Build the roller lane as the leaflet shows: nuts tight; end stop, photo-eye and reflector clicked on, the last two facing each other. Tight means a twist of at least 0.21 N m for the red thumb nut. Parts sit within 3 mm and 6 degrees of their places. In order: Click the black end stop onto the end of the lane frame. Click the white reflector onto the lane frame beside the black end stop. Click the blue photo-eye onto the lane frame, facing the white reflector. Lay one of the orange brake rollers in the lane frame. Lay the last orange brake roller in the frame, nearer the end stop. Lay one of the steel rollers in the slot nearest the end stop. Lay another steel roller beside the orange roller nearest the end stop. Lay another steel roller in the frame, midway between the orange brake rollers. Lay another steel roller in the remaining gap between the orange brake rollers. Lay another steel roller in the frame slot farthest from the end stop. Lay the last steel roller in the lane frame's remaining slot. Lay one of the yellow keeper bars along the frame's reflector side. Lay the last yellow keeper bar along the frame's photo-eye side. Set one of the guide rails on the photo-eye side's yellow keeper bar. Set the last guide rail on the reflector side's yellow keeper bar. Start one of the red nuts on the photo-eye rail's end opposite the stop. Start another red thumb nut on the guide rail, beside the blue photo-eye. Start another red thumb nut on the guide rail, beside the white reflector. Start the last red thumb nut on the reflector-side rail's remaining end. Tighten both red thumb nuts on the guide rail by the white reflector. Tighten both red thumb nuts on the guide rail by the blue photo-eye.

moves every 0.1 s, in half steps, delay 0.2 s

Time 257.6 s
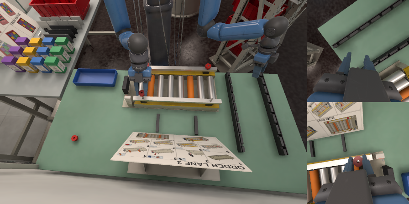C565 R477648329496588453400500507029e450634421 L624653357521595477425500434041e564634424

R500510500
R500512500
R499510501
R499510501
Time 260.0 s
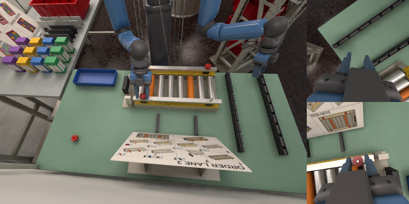C565 R477655329496588453400500508041e449634423 L624653357521595477425500434041e564634424

R422466463514490503500
R400496451515488505500
R387524446518486505500
R384534446518486505500
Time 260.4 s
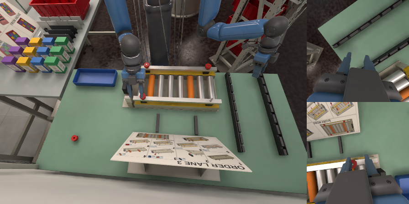C565 R465645323497591458400498502050e453634413 L624653357521595477425500434041e564634424

R384534446518486505500
R382530446518486505500
R382526446518484505500
R382522446520484504500
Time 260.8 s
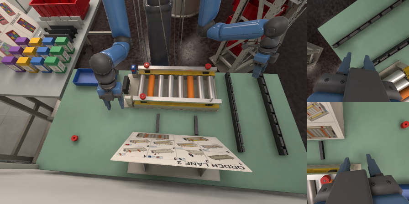C565 R440652311499596471401496491052e448632396 L624653357521595477425500434041e564634424

R380518445518486502500
R380514445518486502500
R383510445518484502500
R393512450515486502500
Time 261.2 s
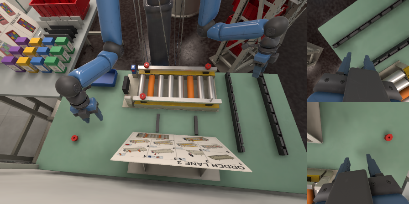C565 R414657298500599485402497478052e437623376 L624653357521595477425500434041e564634424

R404518456513488502500
R423530465511490500500
R450546476507492502500
R474546486
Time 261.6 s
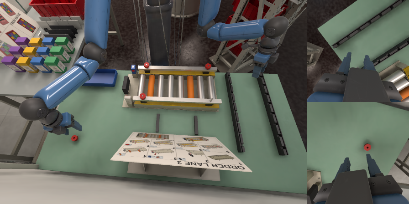C565 R391661287501600497405500468052e424608360 L624653357521595477425500434041e564634424

R490530495501498501500
R500514500
hold
hold
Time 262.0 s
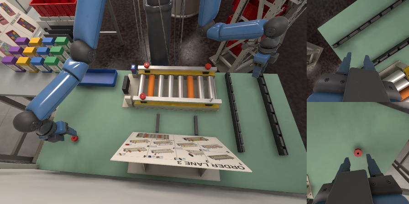C565 R385669285501600501406501465052e421603356 L624653357521595477425500434041e564634424

hold
R499506499499484501500
R500514497499472501500
R501532499500480500500
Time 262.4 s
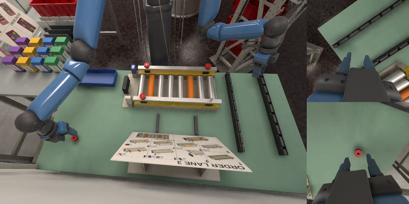C565 R386669285500600500407500463052e421604356 L624653357521595477425500434041e564634424

R500548500
R499550501
R500540500
R500522500
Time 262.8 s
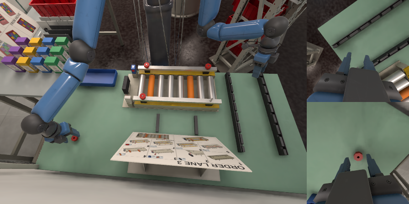C565 R386678285500600500412500452052e420601354 L624653357521595477425500434041e564634424

hold
R500498500
hold
R501500501500500500467
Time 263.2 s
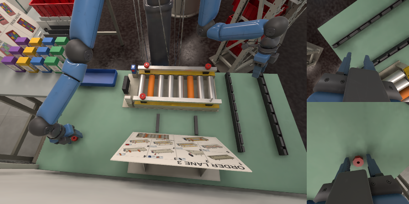C565 R386682285500600500412500452052e420600353 L624653357521595477425500434041e564634424

hold
hold
hold
hold
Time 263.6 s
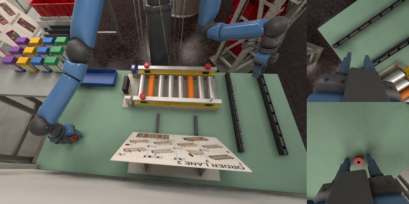C565 R386682285500600500412500452042e420600354 L624653357521595477425500434041e564634424

hold
hold
hold
R499470499
R501442499500498500500
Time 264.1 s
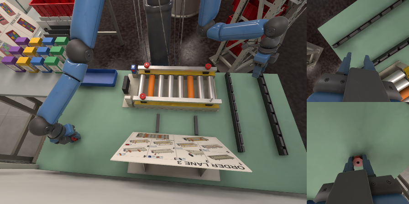C565 R386682285500600500412500452029e420600354 L624653357521595477425500434041e564634424

R520428504497492500500
R538422508493486501500
R562434511489476502500
R596462515484464504500
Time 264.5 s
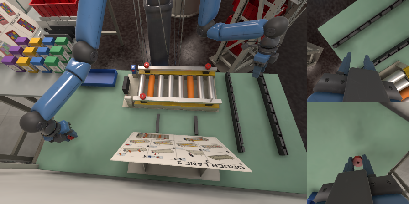C565 R390667285499600496415497448029e424608360 L624653357521595477425500434041e564634424

R618486518481454506500
R631498520478448509500
R635502522478448512500
R635502522478448515500
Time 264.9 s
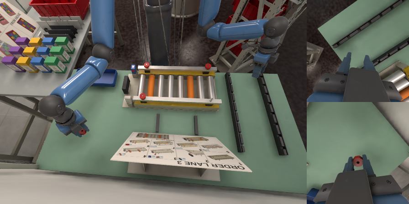C565 R414661289497598481437484424029e438623374 L624653357521595477425500434041e564634424

R635500522481448515500
R635500522485448516500
R637498520487448518500
R635494522489450518500
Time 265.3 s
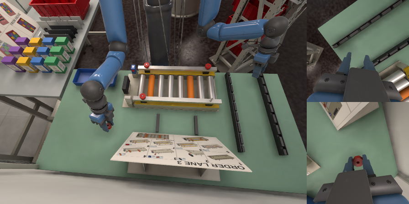C565 R444661294496594466473466410029e450630390 L624653357521595477425500434041e564634424

R634490523494450520500
R634488523496450520500
R634486523499450520500
R634484526502450520500
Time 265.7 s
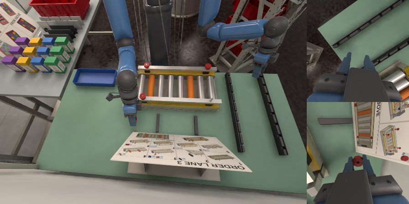C565 R474659300496591459515460410029e457632397 L624653357521595477425500434041e564634424

R632480527506450519500
R633478529511450517500
R632476530515450516500
R632472533521450516500
